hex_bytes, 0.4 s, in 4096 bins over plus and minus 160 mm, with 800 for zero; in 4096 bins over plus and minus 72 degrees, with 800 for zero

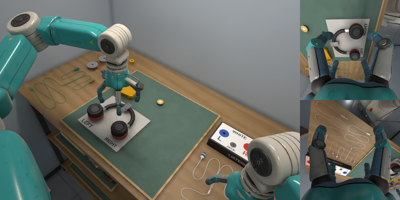R 206 482 162, 0 100 0, -57 0 82, 126, tips 0 -73 123, 72 0 123, 0 72 123, -72 0 123. L -79 487 496, 0 100 0, 8 0 -100, 100, tips 0 57 123, 56 0 123, 0 -56 123, -56 0 123. Base. Camera 1458, 3 70 71, 100 -5 0

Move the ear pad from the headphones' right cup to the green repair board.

8008008008008008000008008008008008008008008008008008008007CF89F9577F6803B8351D8007AD8097F08007FD80080E7FD8108007FD80C800800
